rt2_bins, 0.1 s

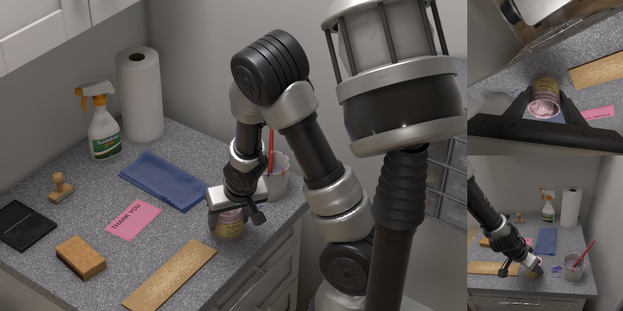R 418 -151 942, 36 -24 -90, 57 83 0, 67. Camera -378 891 2149, 47 -63 -61, -81 -59 -1

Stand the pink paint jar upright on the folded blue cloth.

0 128 128 130 128 128 128 133
